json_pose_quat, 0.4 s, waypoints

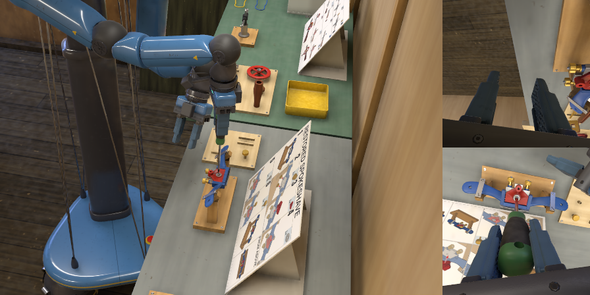R 469 306 291, 1 0 -100, -100 6 -1, 34. L 366 230 166, 37 -34 -87, 67 74 0, 42. Base. Camera 1532 4 1157, -73 21 -65, 24 97 4
{"right": {"position": [0.469, 0.306, 0.291], "rotation": [0.002, -0.685, 0.728, -0.002], "gripper": 0.034}, "left": {"position": [0.366, 0.230, 0.166], "rotation": [0.242, 0.346, 0.902, -0.094], "gripper": 0.042}, "base": [0.000, 0.000, 0.000]}

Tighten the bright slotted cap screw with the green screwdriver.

{"right": {"position": [0.470, 0.306, 0.293], "gripper": 0.000}, "left": {"position": [0.366, 0.230, 0.165], "rotation": [0.242, 0.343, 0.903, -0.093]}, "base": [0.000, 0.000, -0.001]}
